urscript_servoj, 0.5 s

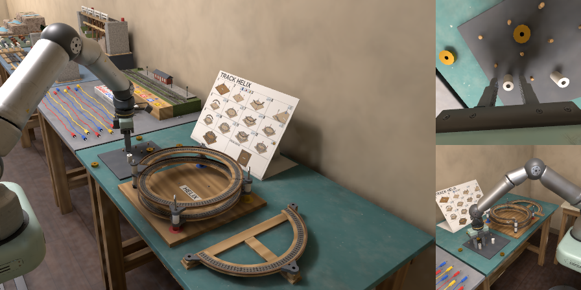R joints -33 51 4 81 -4 48 58, 537 354 33, 0 0 -100, -33 -94 0, 37. Torso joints 512. Base. Camera 37 -886 691, 53 72 -45, 81 -59 3
servoj([-0.5745, 0.8944, 0.0713, 1.4193, -0.0775, 0.8311, 1.0125])
rq_move(168)
set_torso([0.512])
set_base([0.000, 0.000, 0.0000])

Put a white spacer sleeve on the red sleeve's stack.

servoj([-0.5761, 0.8953, 0.0689, 1.4186, -0.0752, 0.8306, 1.0197])
rq_move(254)
